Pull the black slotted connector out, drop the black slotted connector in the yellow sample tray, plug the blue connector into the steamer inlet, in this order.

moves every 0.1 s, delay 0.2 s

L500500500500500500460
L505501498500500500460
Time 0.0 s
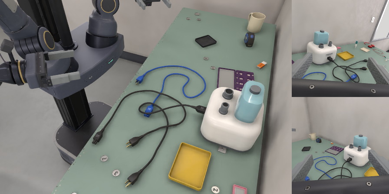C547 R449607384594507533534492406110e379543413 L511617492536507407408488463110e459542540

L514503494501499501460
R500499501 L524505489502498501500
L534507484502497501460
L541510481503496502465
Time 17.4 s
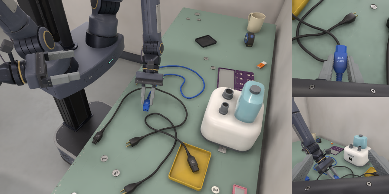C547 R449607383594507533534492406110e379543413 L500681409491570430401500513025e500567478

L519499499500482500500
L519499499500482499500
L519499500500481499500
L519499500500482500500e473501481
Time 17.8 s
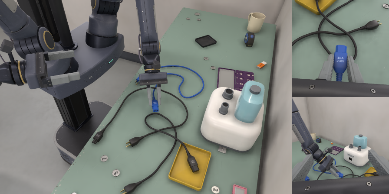C547 R449607383594507533534492406110e379543413 L510681408512571430402499483025e490566470

L519499500500482500500e469503479
L518500500501482500500e466505477
L518500501501481500500e457509472
L519499501500481499500e451515470
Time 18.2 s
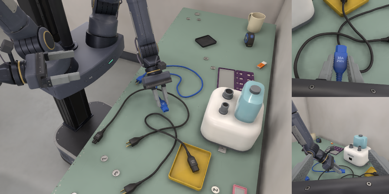C547 R449607383594507533534492406110e379543413 L517681408528571435408499460025e482566464

L519499501500482499500e452519473
L520499501500482499500e459521477
L520499501500482500500e468520482
L521499501500481500500e476520485
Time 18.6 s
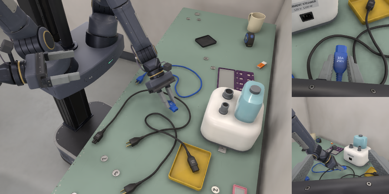C547 R448607383594507533534492406110e379543413 L526682408546571447425500434025e459574450

L521499501500482499500e484518489
L523499501500482499500e492516490
L523500500500483500500e500514492
L525500498500488500500e511511494
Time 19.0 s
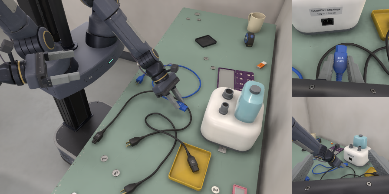C547 R448607383594507533534492406110e379543413 L536682408559571462446500416025e452581445

L525501496500493500500
L521500495
L515500495
L508499497500500500500
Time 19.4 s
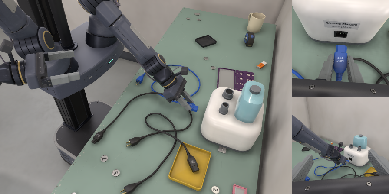C547 R449607383594507533534492406110e379543413 L546682406565571471459500409025e457584443

hold
hold
hold
L502498500500499500500
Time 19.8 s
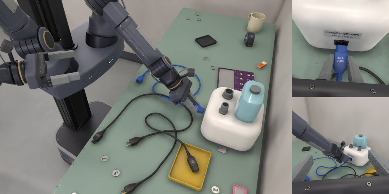C547 R448607383594507533534492406110e379543413 L550682405565571472460500408025e461585443

L504498500501499500500
L505498499
L505499499
L505499499
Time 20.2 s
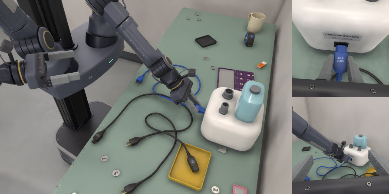C547 R448607383594507533534492406110e379543413 L551682404565571473461501408025e462585444

L505499499
L504498499
hold
hold
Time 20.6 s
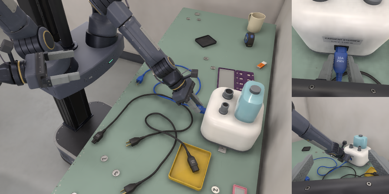C547 R448607383594507533534492406110e379543413 L553682403565571473460501408025e464585444

hold
L505499498
L508499497
L511499496
L511498496e513501502
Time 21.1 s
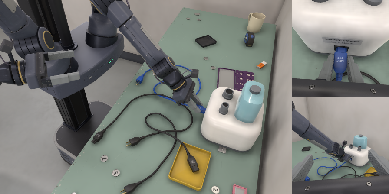C547 R448607383594507533534492406110e379543413 L554682403565572473461501408025e466585444

L513499495
L515499494
L514499495
hold
